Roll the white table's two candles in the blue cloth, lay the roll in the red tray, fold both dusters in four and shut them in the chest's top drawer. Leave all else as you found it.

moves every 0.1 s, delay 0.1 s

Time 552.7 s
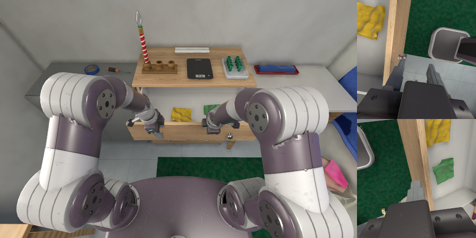C555 R536658347500593537500463593000e542550284 L478658338524597505500505400050e457549290 E500555

hold
hold
hold
hold
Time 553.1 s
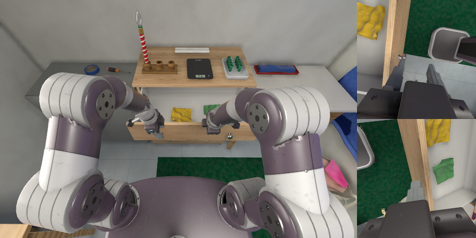C555 R536658347500593537500463593000e542550285 L478658338524597505500505400050e457549292 E500555

hold
hold
R500512499503499503500
R499523499506498505500
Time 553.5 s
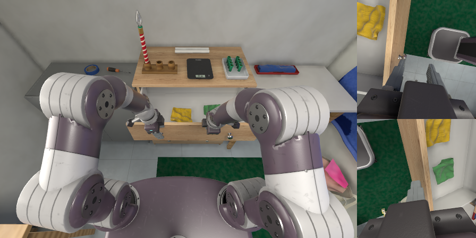C555 R536658347499593538500462593000e542550285 L478658338524597505500505400050e457549291 E500555

R498530500509497505500e503525501 Le500499500
R499534501511498504500
R501537502513499502500e499526522
R501538503513499501500e497528535 Le500498500
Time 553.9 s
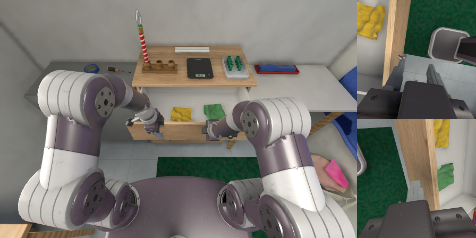C555 R535673348492585552500448585000e543562290 L478657338524597505500505400050e457548292 E500555

R501537505511500500500
R500536507510500500500
R500531508509500500500
R500528507508500500500
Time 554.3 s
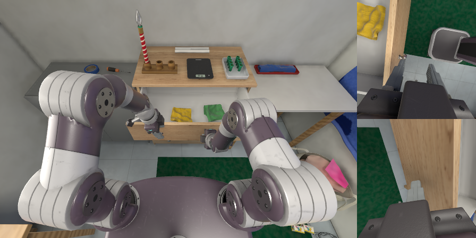C555 R536687351492578562500438578000e542573299 L478657338524597505500505400050e457548291 E500555

R501517504505500500500e499519512
hold
R500501500
hold
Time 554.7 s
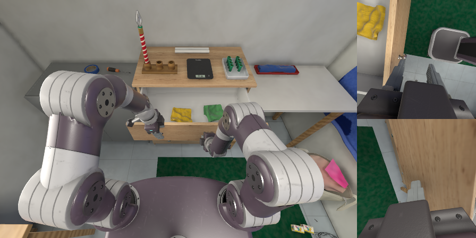C555 R536693352491574566500433575000e542582304 L478658338524597505500505400050e457548292 E500555

hold
R500501501
R500501504501500500500
R500501506
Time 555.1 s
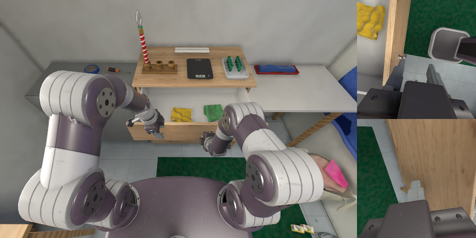C555 R536693354492574567500433574000e542583305 L478658338524597505500505400050e457548292 E500555

R500501508501500500500
R500500510501500500500
R500500512502500500500
R500500520503500500500
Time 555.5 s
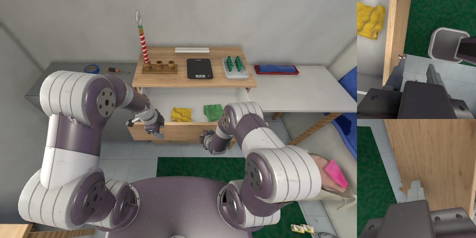C555 R536693356492574567500433574000e542583306 L478658338524597505500506400050e457548293 E500555

R500500529504500500500
R500500536504500500500
R500500539505500500500
R500500541505500500500
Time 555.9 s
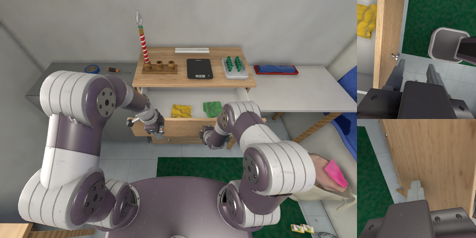C555 R536693368492571570500430571000e542586311 L478657339524597506500506400050e457548293 E500555

R500500542505499500500
R500500545506499500500
R500500546506500500500
R500500547506500500500
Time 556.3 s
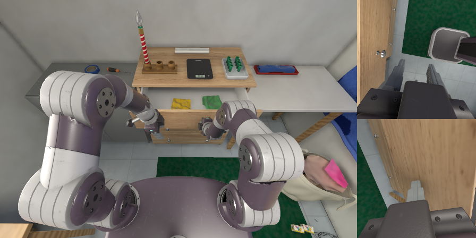C555 R536693381492567573500426568000e542590315 L478657339524597506500506400050e457548293 E500555

R500500548506500500500
R500500547506500500500
R499500545506500500500
R499500543506499500500
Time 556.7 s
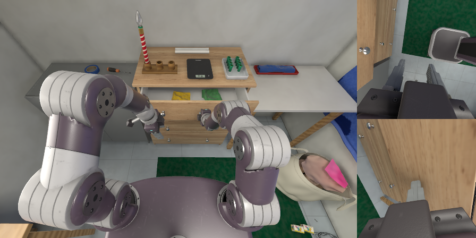C555 R536693401492562578500421562000e543598322 L478657339524597506500506400050e457548293 E500555

R499500541505499500500
R499500538505500500500
R499500534505500500500
R499500530504500500500
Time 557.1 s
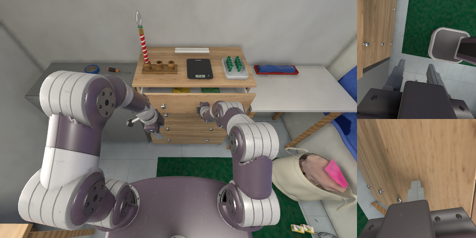C555 R536693415492557582500418557000e543606327 L478657338524597506500506400050e457548293 E500555

R499500527503500500500
R499500523503499500500
R499500520503499500500
R499500517503499500500
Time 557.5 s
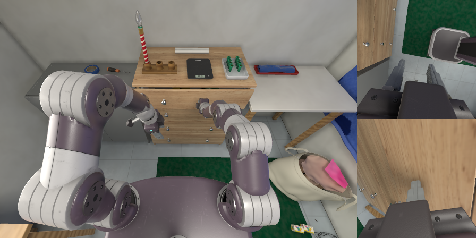C555 R536693423492555583500417555000e543611329 L478657338524597505500506400050e457548293 E500555

R499500515
R499500514502500500500
R499500512
hold
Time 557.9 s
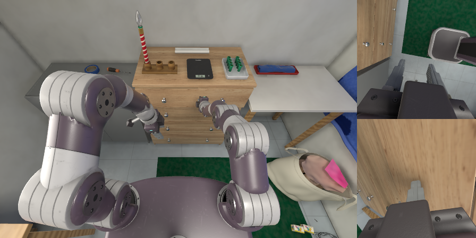C555 R536693426493554584500416554000e543613330 L478657338524597505500506400050e457548293 E500555

hold
R499500507
hold
hold
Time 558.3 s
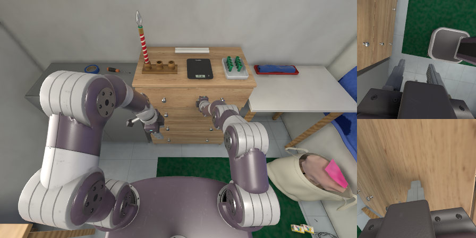C555 R536693426493554584500416554000e543613330 L478657338524597505500506400050e457548293 E500555

R499500509
R499500512
R499500514
R499500514
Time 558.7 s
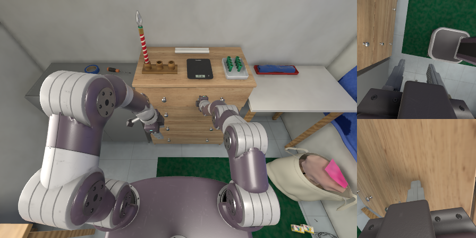C555 R536693428492554584500416554000e543615331 L478657338524597505500506400050e457548293 E500555

R499500512
R499500511
R499500511
R499500511
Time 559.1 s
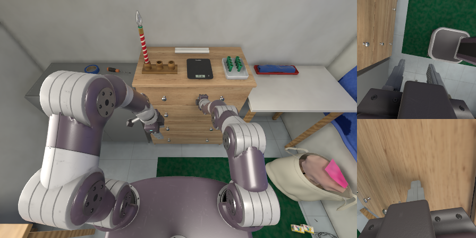C555 R536693430492554584500416554000e543616331 L478657338524597505500506400050e457548293 E500555

R499500511
R499500511
hold
hold
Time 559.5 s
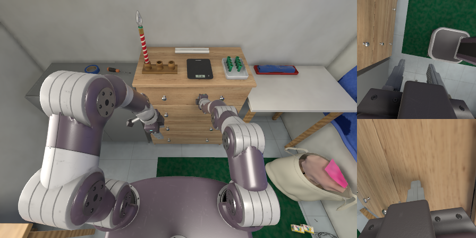C555 R536693431493554584500416554000e543617332 L478657339524597505500506400050e457548293 E500555

R499499496501499500510
R499498480500499500517
R499495465499499500500
R499496455497499500516
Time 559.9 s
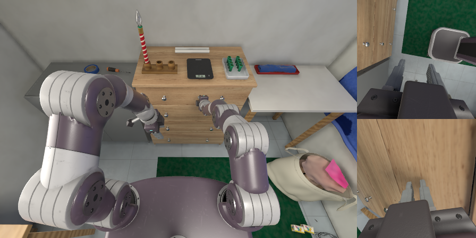C555 R536692422492555583500416555017e543610327 L478658338524597505500505400050e457548291 E500555

R499493451496499500500
R499493450495500500516
R499492450495500500500
R499489451495500500514
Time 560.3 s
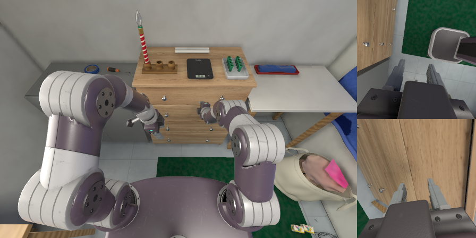C555 R536689405492559581500419559049e543599322 L478658338524597505500505400050e457548292 E500555

R500487452494500500500
R500487455494500500512
R499487459495500500500
R499487464496500500500
